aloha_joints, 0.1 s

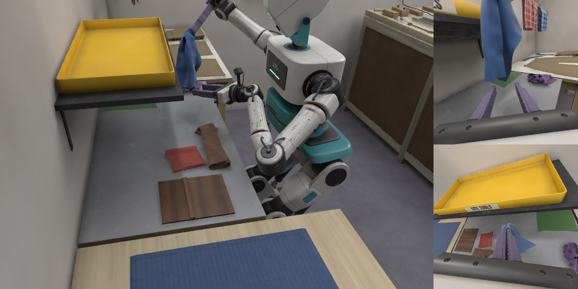R joints 123 45 -61 111 -84 98 -99, 439 -140 389, 68 27 -69, -1 -93 -37, 3. L joints 61 31 -75 137 8 -58 61, 427 -97 153, 64 -74 -20, -76 -65 0, 54. Torso joints 212. Base. Camera 657 1172 756, -19 -80 -56, -97 22 1
[1.059, 0.535, -1.313, 2.384, 0.141, -1.005, 1.067, 0.42, 2.139, 0.790, -1.073, 1.935, -1.466, 1.703, -1.730, 0.02, 0.212, 0.000, 0.000, 0.000]

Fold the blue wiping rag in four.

[1.032, 0.518, -1.317, 2.379, 0.082, -1.004, 1.075, 0.42, 2.139, 0.791, -1.073, 1.936, -1.466, 1.702, -1.729, 0.01, 0.212, 0.000, 0.000, 0.000]
